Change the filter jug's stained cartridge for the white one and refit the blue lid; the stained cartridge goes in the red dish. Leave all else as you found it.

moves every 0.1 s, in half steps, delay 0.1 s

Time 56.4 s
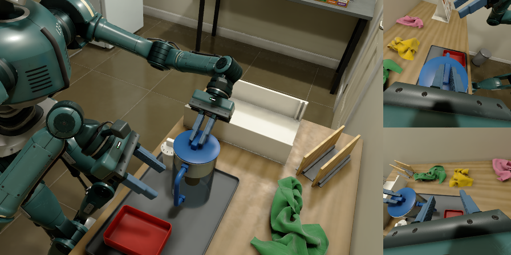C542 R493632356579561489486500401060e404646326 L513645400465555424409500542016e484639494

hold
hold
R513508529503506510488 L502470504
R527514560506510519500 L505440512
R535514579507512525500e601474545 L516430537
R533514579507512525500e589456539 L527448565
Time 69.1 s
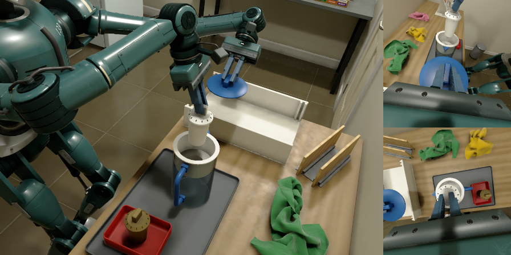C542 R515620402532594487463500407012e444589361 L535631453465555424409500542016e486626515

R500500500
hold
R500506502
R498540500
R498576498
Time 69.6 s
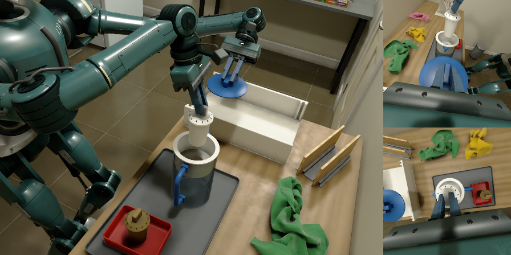C542 R515622402532594487462500407012e444590361 L535631453465555424409500542016e486626515

R500594498
R500594500
R500586502
R500580502
R500578500
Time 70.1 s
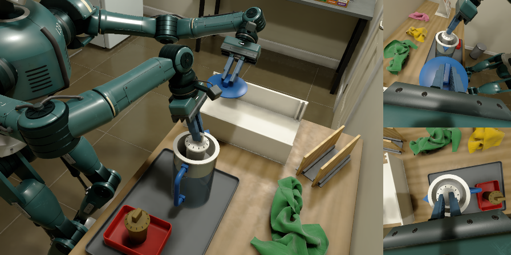C542 R515645402532594487462500407012e445600356 L535631453465555424409500542016e486626515

R498576500
R498558500
R500542500
R500528500
R502520500
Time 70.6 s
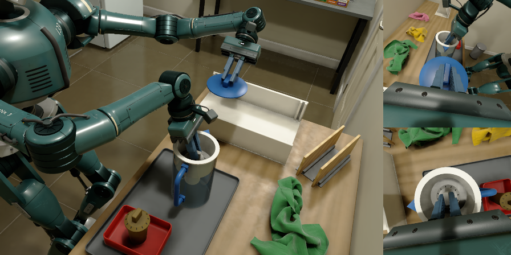C542 R515661402531594487462500407012e446608355 L535631453465555424409500542016e486626515

hold
hold
hold
R500506500498498500513
R500502500
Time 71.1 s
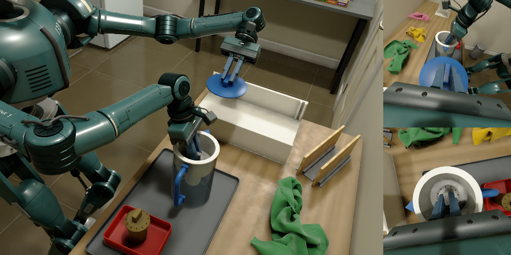C542 R515661402532594488462501407013e446609355 L535631453465555424409500542016e486626515

hold
R498488500
R498452500
R498412498500500500540
R493396487500500496540
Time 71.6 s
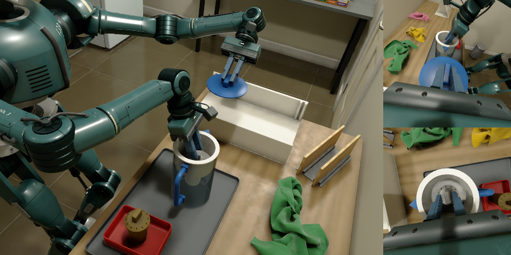C542 R515655402533594487463500407030e446608355 L535631453465555424409500542016e486626515

R485408469497496492540
R471438439496492480540
R461464416493488471540 L498500496
R451480401490486467540 L489500473
R451484403490484467540e393510403 L481500450
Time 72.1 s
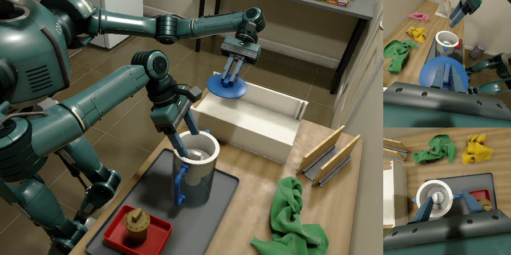C542 R508638388548587486469502405074e435600342 L534631452465555424409500542016e486626515

R451484401490484467500 L475502438
R449484403490486467500 L473502438
R449486403491486469500 L473502437
R452484407493486471500 L475500440
R467488435494492479500 L484500460
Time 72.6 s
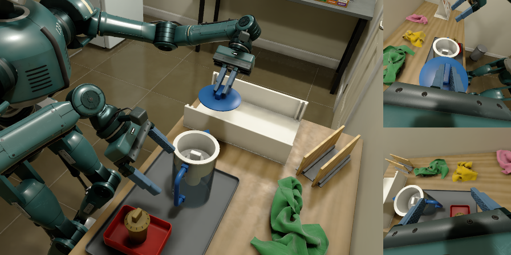C542 R494634363573567488483501401110e404606320 L528632436465555424409500542016e486630511

R483496470497496490500 L492500483
R497500494 L502500498
R502500500500500500500
R500500498
hold
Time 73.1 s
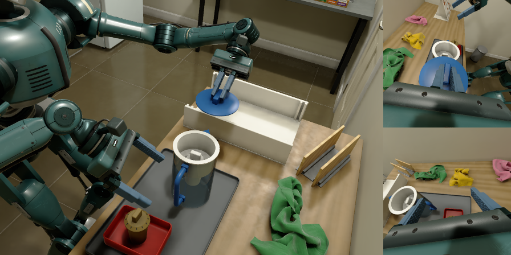C542 R491632357579561489487500401110e390610317 L527632433465555424409500542016e486631509

L497500494
L484502463e503500488
L470504427e499504476
L462502408
L464504405
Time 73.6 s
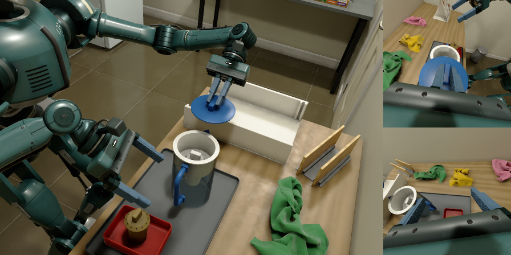C542 R491633357578561489486500401110e390610317 L522632423465555424409500542016e486632506

L464506409
L464510411
L473528435
L484548460
L492552483
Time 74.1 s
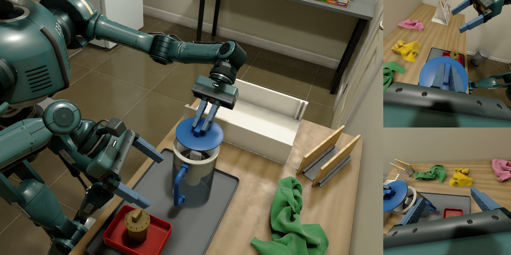C542 R491633357578561489486500401110e390610317 L514637402465555425409500542016e485634494

L497544494
R500500500 L500530500
L500520500
hold
hold
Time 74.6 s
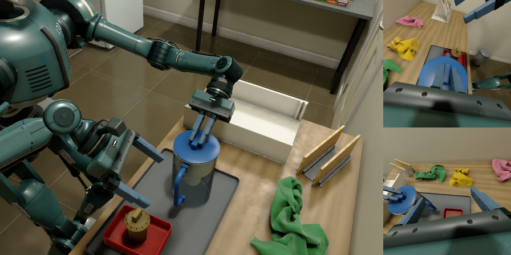C542 R491632357578561489486500401110e390610317 L513645400465555424409500542016e484639494

hold
L500504500500500500516
L500502502
hold
L503492506500500500540
L515468531500500500540
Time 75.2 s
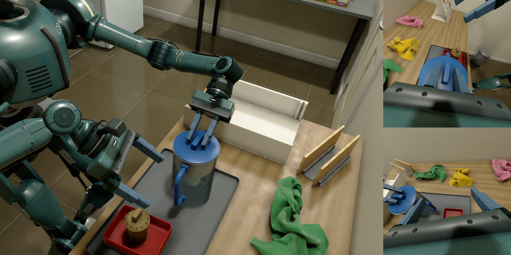C542 R491633357578561489486500401110e390610317 L513645400465555424409500542036e484639494

L531442561500500500540
L539436584500500500540
L542442590500500500540
L542446592500500500540
L539448586500500500534e510456533
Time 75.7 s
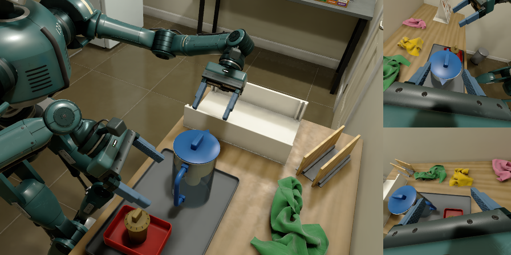C542 R491633357578561489486500401110e390610317 L522631418465555424409500542081e486633501

L528464559e505466524
L513486527
L503498506
hold
hold
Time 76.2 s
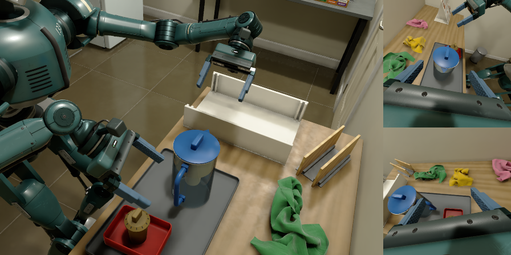C542 R491633357578561489486500401110e390610317 L527625429465555424409500542110e487626506

hold
hold
hold
hold
hold
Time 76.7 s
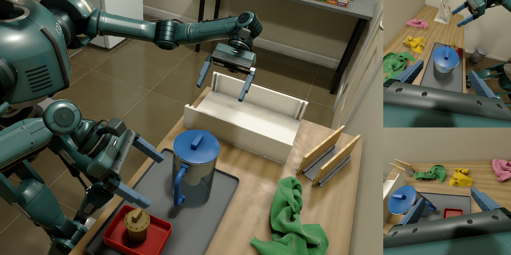C542 R491633357578561489486500401110e390610317 L527625429465555424409500542110e487626506

hold
hold
hold
hold
hold
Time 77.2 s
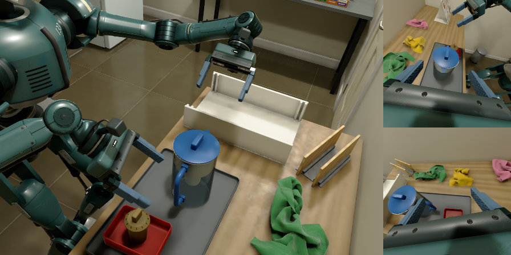C542 R491633357578561489486500401110e390610317 L527625429465555424409500542110e487626506

done
